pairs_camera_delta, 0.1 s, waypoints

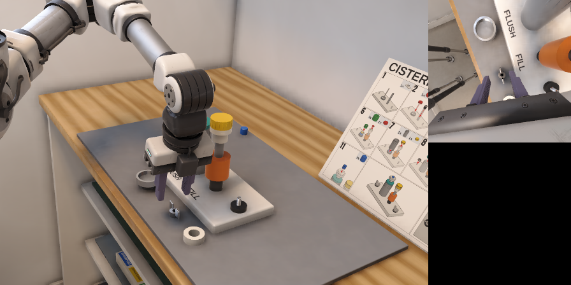R -76 89 946, -16 76 63, 89 -16 42, 42. Base. Camera 595, 7 -88 -47

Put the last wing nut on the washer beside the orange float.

position x=-1 y=+5 z=+1 rotation rx=-0.2 ry=+0.2 rz=-0.1 | base forward=+0 left=+0 turn_left=+0.0
